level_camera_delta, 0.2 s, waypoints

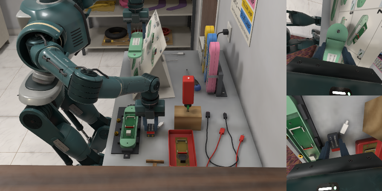R 1 834 959, 1 100 0, 100 -1 -6, 29. L -50 618 1343, 0 100 0, 100 0 -5, 52. Base. Camera 1638, -2 58 82, 100 3 0

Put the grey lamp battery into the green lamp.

R499486501499499500471 L500500500500499500490 B500500500
